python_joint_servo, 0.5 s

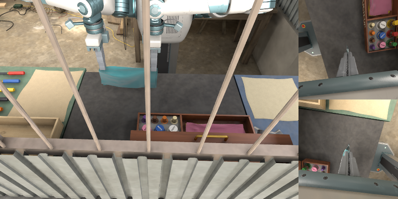R joints 130 52 -109 120 -65 90 -26, 487 -269 206, 5 -1 -100, -100 0 -5, 3. L joints 120 11 -95 103 -64 84 0, 487 -52 204, 5 -1 -100, 100 0 5, 2. Torso joints 554. Base. Camera 1144 -45 784, -64 -3 -77, -3 100 -1
right.servo_j([2.275, 0.899, -1.897, 2.092, -1.134, 1.563, -0.446])
right.gripper.move(0.003)
left.servo_j([2.098, 0.188, -1.660, 1.803, -1.112, 1.465, -0.004])
left.gripper.move(0.002)
torso.move(0.554)
base.move(0.000, 0.000, 0.000)

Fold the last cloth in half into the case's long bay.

right.servo_j([2.226, 0.607, -1.863, 1.999, -1.140, 1.435, -0.274])
right.gripper.move(0.001)
left.servo_j([2.101, 0.462, -1.695, 1.928, -1.179, 1.506, -0.145])
left.gripper.move(0.000)
torso.move(0.553)
